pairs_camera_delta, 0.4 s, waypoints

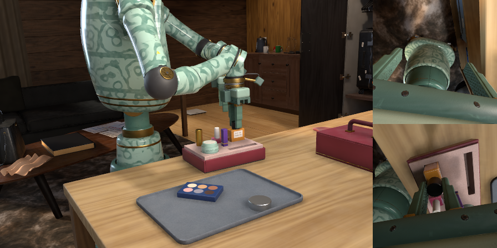R 162 -2 1185, 7 97 23, 39 19 -90, 25. L 149 -73 1445, 5 97 24, 2 24 -97, 110. Base. Camera 394, -5 -97 -24

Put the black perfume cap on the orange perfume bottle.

R: position x=+1 y=+14 z=+4 rotation rx=+0.0 ry=+0.0 rz=+0.1 grip=-25 | L: position x=+0 y=+0 z=+0
